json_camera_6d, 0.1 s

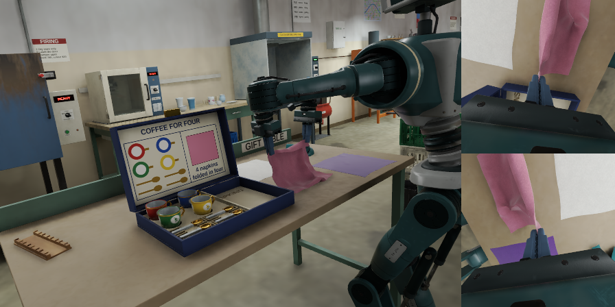R 314 -58 1395, -3 99 15, -61 -14 78, 2. L 149 -7 1259, 21 92 33, 62 13 -77, 2. Base. Camera 449, -10 -97 -24
{"right": {"position": [0.314, -0.058, 1.395], "rotation": [-0.789, 0.072, -0.610, -0.613, -0.138, 0.778], "gripper": 0.002}, "left": {"position": [0.149, -0.007, 1.259], "rotation": [0.757, -0.364, 0.543, 0.619, 0.132, -0.774], "gripper": 0.002}, "base": [0.000, 0.000, 0.000]}

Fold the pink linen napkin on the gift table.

{"right": {"position": [0.311, -0.058, 1.400], "rotation": [-0.790, 0.073, -0.609, -0.613, -0.141, 0.778], "gripper": 0.006}, "left": {"position": [0.145, -0.007, 1.263], "rotation": [0.758, -0.363, 0.542, 0.618, 0.133, -0.775], "gripper": 0.001}, "base": [0.000, 0.000, 0.000]}
